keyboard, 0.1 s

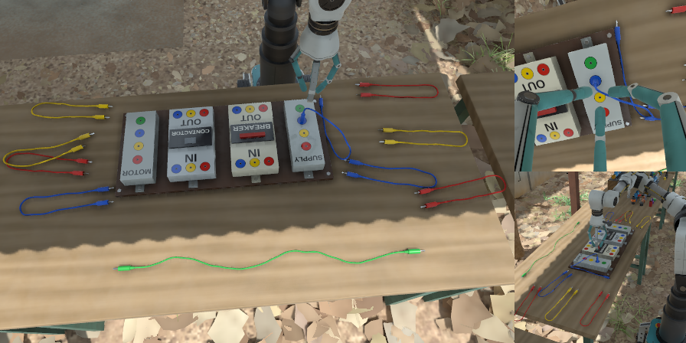R 123 711 572, 0 100 -1, 78 -1 -63, 25, tips 0 -19 200, 16 10 199, -17 9 199. Base. Camera 876, -2 90 44, 100 2 0

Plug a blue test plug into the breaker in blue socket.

> d5 r2 w4 q10
